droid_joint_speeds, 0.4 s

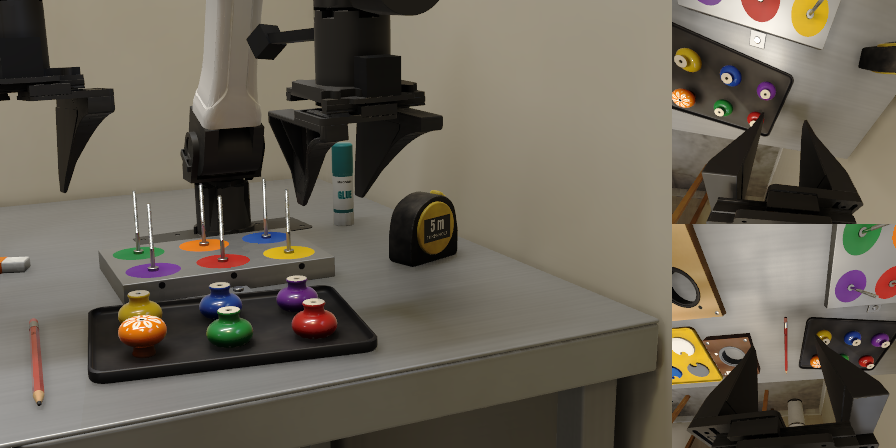R joints 55 35 59 84 92 53, 268 45 118, 5 0 -100, -3 100 0, 75. L joints 4 21 84 78 91 2, 372 278 106, -4 2 -100, 4 100 2, 50. Camera 1027 -63 247, -86 45 -23, 47 88 -2

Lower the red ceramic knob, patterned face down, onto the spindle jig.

[0.00, 0.00, 0.00, 0.00, 0.00, 0.00, 0.00, 0.23, 0.63, -0.55, -0.06, 0.00, 0.23, 0.33]
